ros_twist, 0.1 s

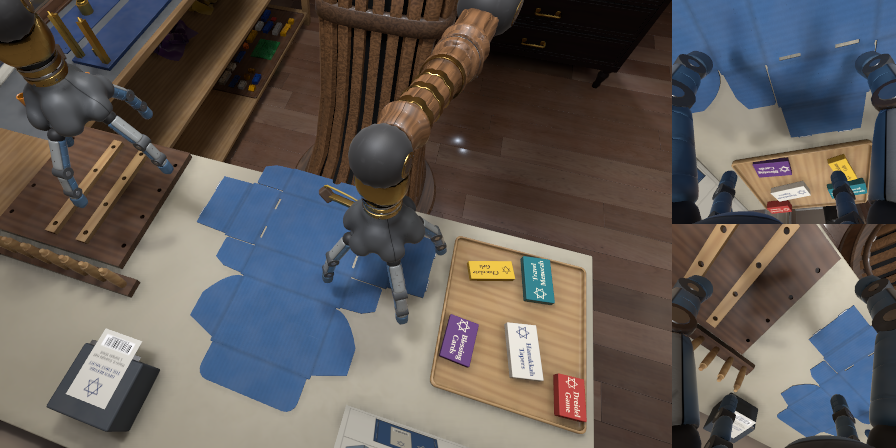R 572 -364 1002, 0 0 -100, 0 100 0, 195, tips 0 -110 179, 109 0 179, 0 109 179, -109 0 179. L 590 177 895, 6 13 -99, -86 -49 -12, 195, tips 0 110 179, 110 0 179, 0 -110 179, -110 0 179. Base. Camera 879 185 1555, -45 -16 -88, -31 95 -2

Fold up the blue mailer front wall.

right_twist: {linear: {x: 0.000, y: 0.000, z: 0.000}, angular: {x: 0.00, y: 0.00, z: 0.00}}
right_gripper: {position: 0.195}
right_thumb: {thumb_x: 0.000, thumb_y: 0.000, thumb_z: 0.000}
right_index: {index_x: 0.000, index_y: 0.000, index_z: 0.000}
right_middle: {middle_x: 0.000, middle_y: 0.000, middle_z: 0.000}
right_ring: {ring_x: 0.000, ring_y: 0.000, ring_z: 0.000}
left_twist: {linear: {x: -0.034, y: -0.029, z: 0.008}, angular: {x: -0.29, y: 0.18, z: 0.30}}
left_gripper: {position: 0.195}
left_thumb: {thumb_x: 0.000, thumb_y: 0.000, thumb_z: 0.000}
left_index: {index_x: 0.000, index_y: 0.000, index_z: 0.000}
left_middle: {middle_x: 0.000, middle_y: 0.000, middle_z: 0.000}
left_ring: {ring_x: 0.000, ring_y: 0.000, ring_z: 0.000}
cmd_vel: {linear: {x: 0.000, y: 0.000}, angular: {z: 0.00}}
